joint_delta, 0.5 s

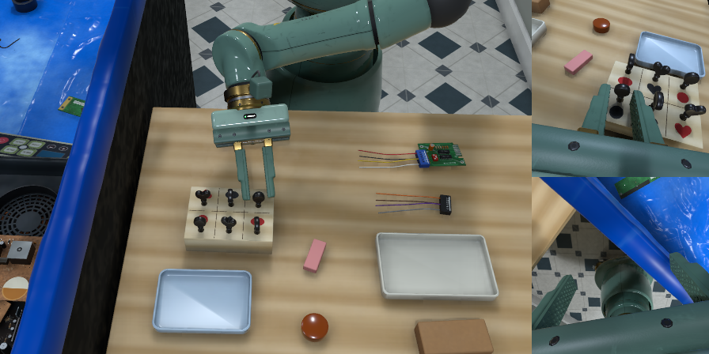R joints 125 22 -100 91 -104 107 -147, 520 -78 204, 0 0 -100, 0 -100 0, 110. L joints 96 27 -104 82 63 -107 -40, 694 265 57, 62 58 -53, 64 -76 -7, 25. Torso joints 226. Camera 1094 542 721, -51 -34 -79, -57 82 2

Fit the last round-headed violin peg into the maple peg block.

R499500500499500500500500 L575516534604633357553500
